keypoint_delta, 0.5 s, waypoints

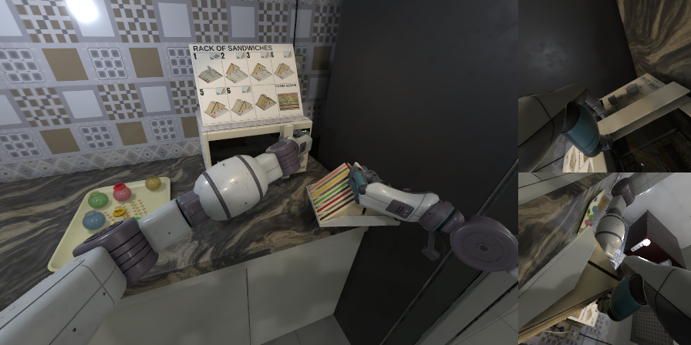R 262 285 463, -5 -9 99, -99 -13 -6, 0, tips 22 48 153, 25 69 154, 9 56 78. L 113 321 770, -30 9 95, -95 0 -30, 32, tips 21 -35 152, 30 -87 155, 5 -88 154. Base. Head -1 32. Camera 526, 0 53 85, 100 0 0

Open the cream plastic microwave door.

R500498498499498500499498500t508534485i506465481m500500500 L487499441548500517522500498t504465487i500527492m501514495 B499500500 E499500
